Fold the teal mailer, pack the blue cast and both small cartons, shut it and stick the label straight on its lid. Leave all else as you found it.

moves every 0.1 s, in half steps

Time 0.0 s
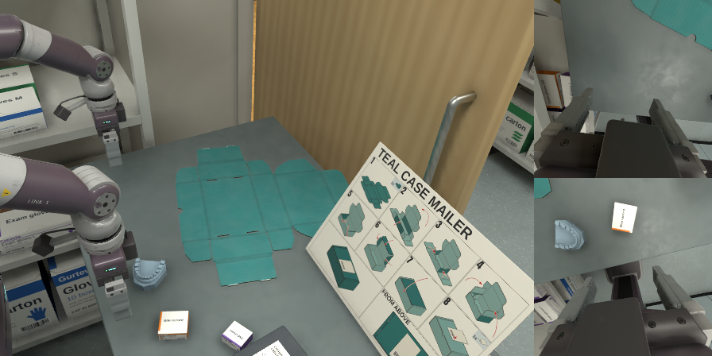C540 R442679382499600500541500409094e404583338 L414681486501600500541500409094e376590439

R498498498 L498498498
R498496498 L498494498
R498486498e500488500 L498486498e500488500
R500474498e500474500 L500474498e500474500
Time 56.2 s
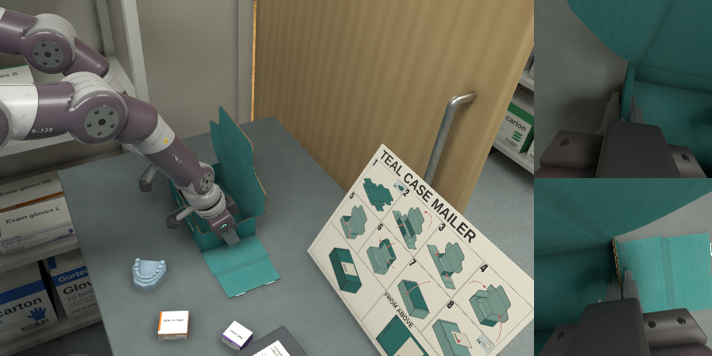C540 R488711443530594516548500412007e438601407 L469706491554578532547504412014e404602464

Le504506496
Le504506496
Le504506496
Le504506496
Le504506496
Le504506496
Le506506496
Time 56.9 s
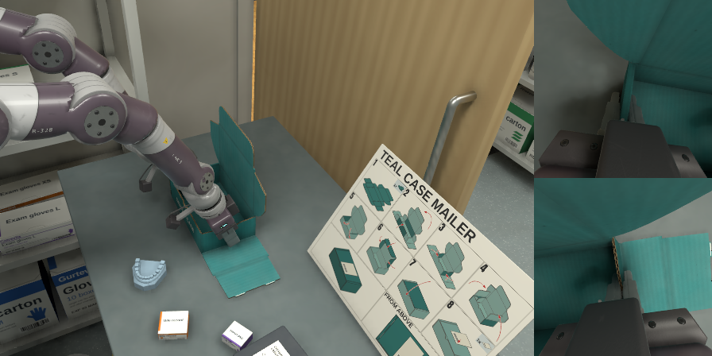C540 R488711443530594516548500412007e438601407 L469706491554578532547504412014e404602464

Le506506496
Le504506494
Le504506494
Le506506494
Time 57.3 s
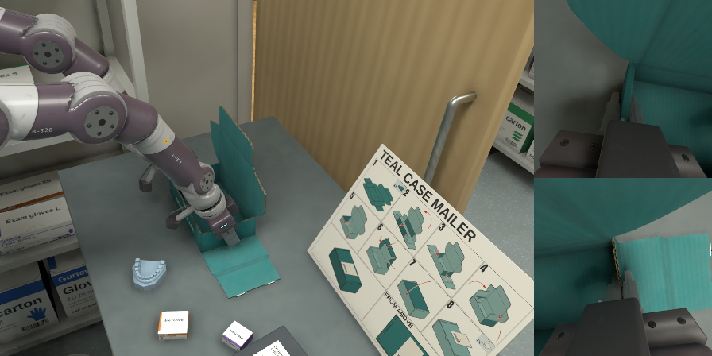C540 R488711443530594516548500412007e438601407 L469706491554578532547504412014e404602464

Le506506494
hold
hold
L502506498504500498508
L502508498504502498500
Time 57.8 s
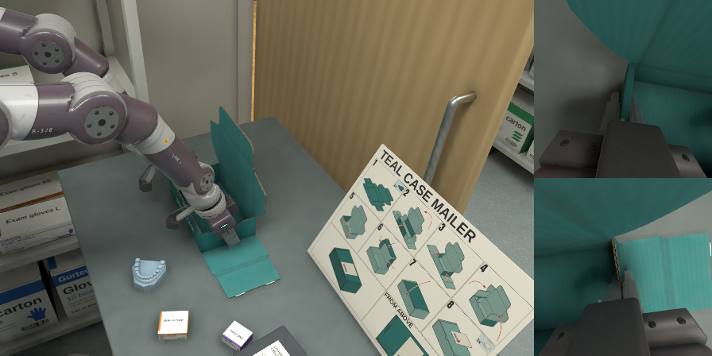C540 R488711443530594516548500412007e438601407 L469706491554578532547503412014e404602464

L504512500506502496500
L506514500506502492500
L506518500506502490500
L506520500506502490500
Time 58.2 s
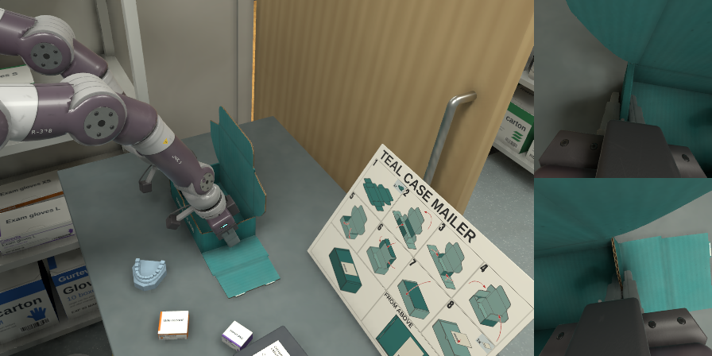C540 R488711442530594516548500412007e438601407 L469706491556576532546504411015e403603464

hold
hold
R498504500500500500510 L504522500
R496492500
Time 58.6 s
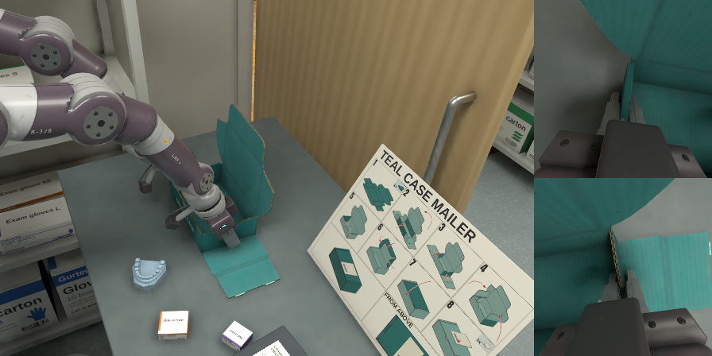C540 R487711442530594516548499412017e438601407 L469706491557576532546503411014e403603464

R498460502
R502426502
R502412502
R506422494500500504494
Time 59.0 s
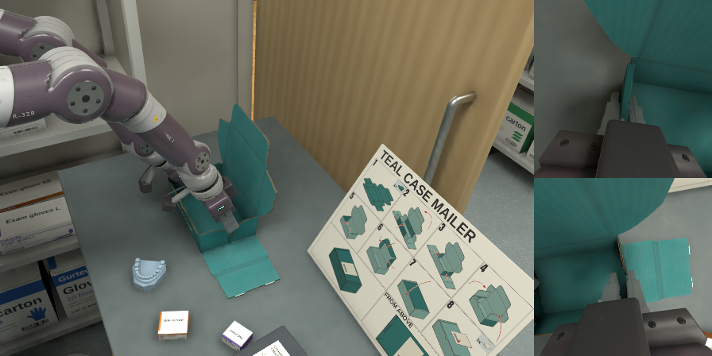C540 R487695442531594517548500412017e435590405 L469706491557576532546503411014e403603464

R525456458496500510500
R543496419492502516492
R553514399490502518500
R553518395490502518495
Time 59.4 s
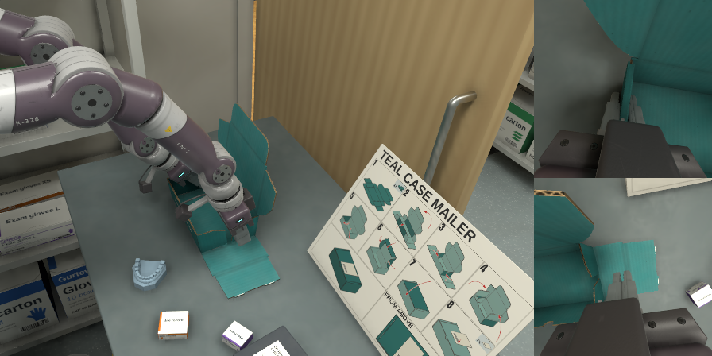C540 R496694425520597511547500412000e442586397 L469706491557576532546504411014e403603464

R551526401490504518500
R547542409490504516500
R535572432492502512500
R520590460
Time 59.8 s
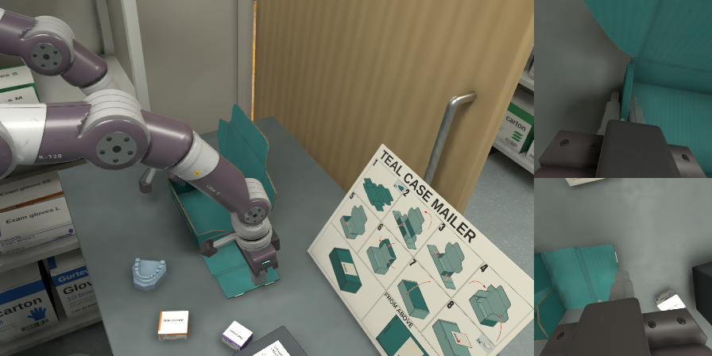C540 R504706408509599505546501411000e452597389 L469706491557576532546504411014e403603464

R510564480498500502500
hold
hold
hold
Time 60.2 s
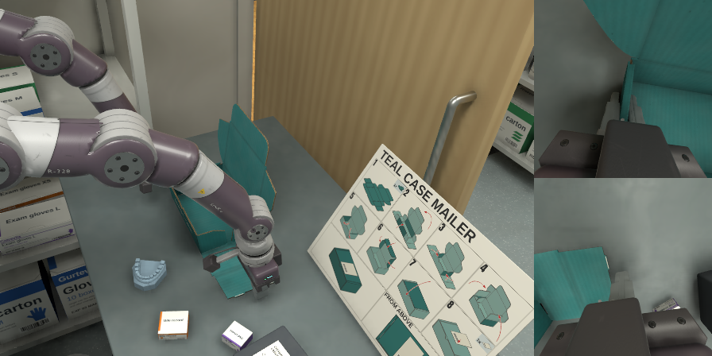C540 R505711406509599505546500411000e454604388 L470706491557576532546504411015e403603464

hold
hold
R502502502
R502502504
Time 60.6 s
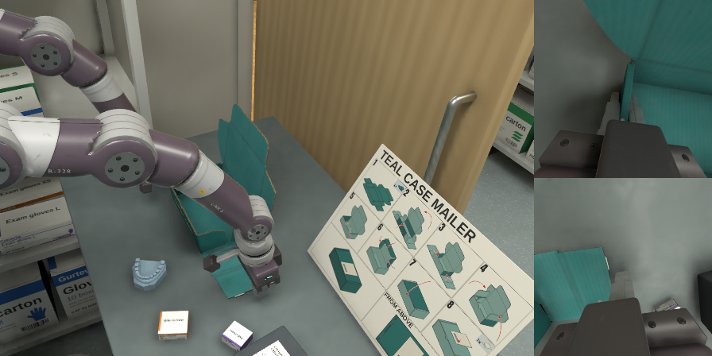C540 R505711406509599505546500411000e454604388 L470706491557576532546504411015e403603464

hold
R502502502
hold
hold
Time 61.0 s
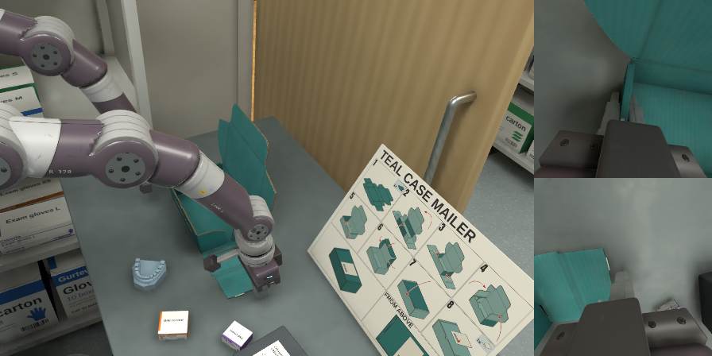C540 R505712407509599505546500411000e454604388 L470706491557576532546504411015e403603464

L500510500502500498510
L498498498500500504500
R500498500 L500496498
hold
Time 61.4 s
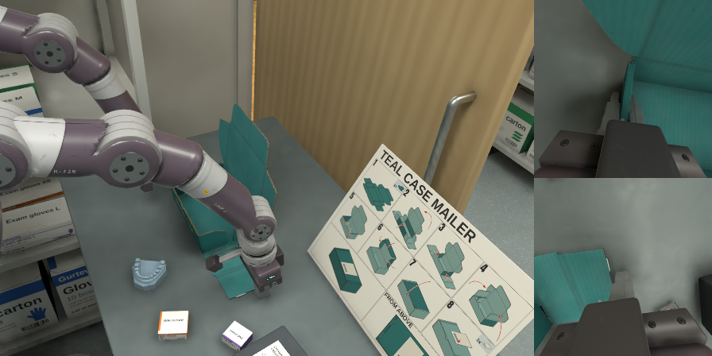C540 R506712407509599505546500411000e454604388 L470706491555578531546504411015e403602464

L498500500504500494503
L500508502504500492500
L500516502504500492500
L498522502504500494500
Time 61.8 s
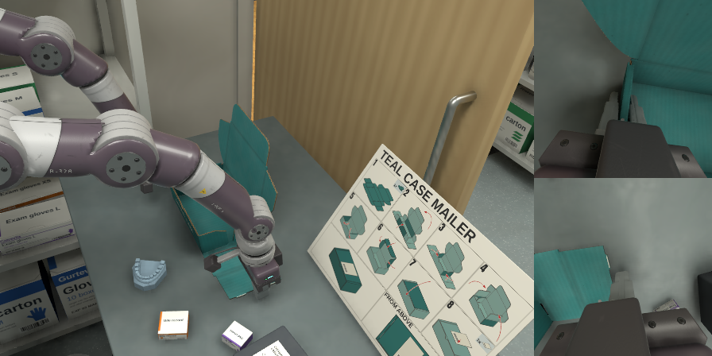C540 R505711406509599505546500411000e454604388 L470706491558575533546504411018e403603464

L498524502504500496500
hold
hold
hold
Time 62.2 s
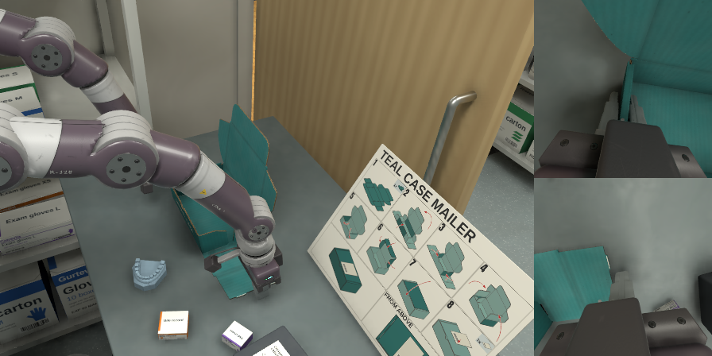C540 R505712407509599505546500411000e454604388 L470706491557575532545504411018e403603464

hold
L498520502
L498520502504500494493
L498516502
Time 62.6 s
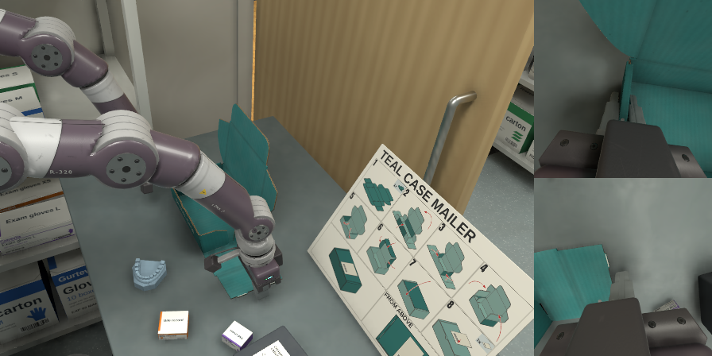C540 R505712407509599505546500411000e454604388 L470706491557575532545504411016e403603464

L496514502504500496500
L496512502504500498500
L496510502
L496508502504500498500
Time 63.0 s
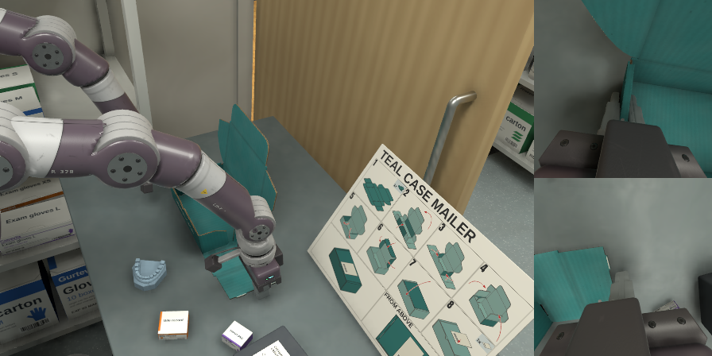C540 R505712407509599505546500411000e454604388 L470706491556576532546504411014e403603464

hold
L498510502504500494500
L498514502504500492510
L498520502506500492503
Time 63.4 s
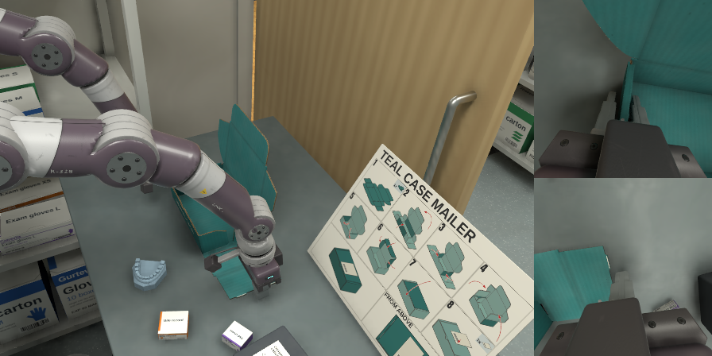C540 R505712407509599505546500411000e454604388 L470706491557575532546503411022e403603464

L498524502
hold
hold
L498524502
hold
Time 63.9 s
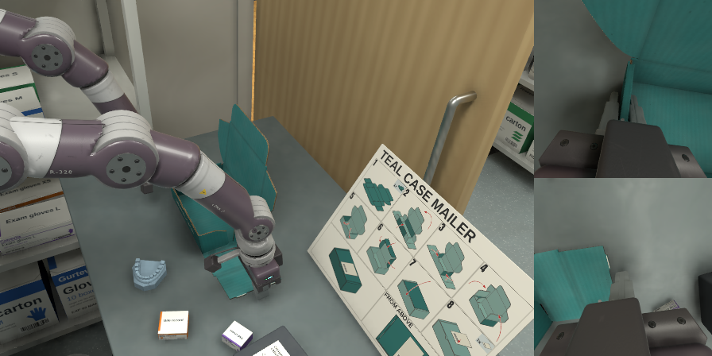C540 R505712407509599505546500411000e454604388 L470706491557575532546504411017e403603464

hold
L498524504510500494500
L498526506514500494504
L498528506516500494500
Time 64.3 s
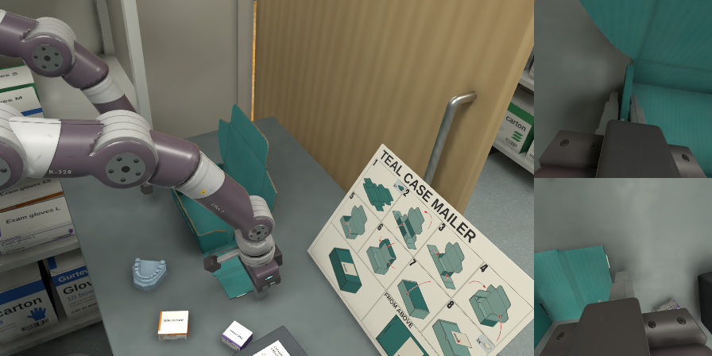C540 R505712406509599505546500411000e454604388 L470706492557575535545507411019e404604463

L498530508518500494506
L496532508518500496500
L496534506518500496504
hold
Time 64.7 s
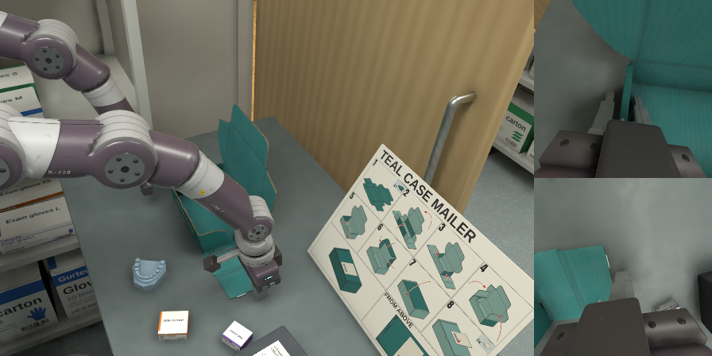C540 R505712406509599505546500411000e454604388 L470706492556572540544515412029e405604462

L498536504
hold
hold
hold
L498534504510498492492
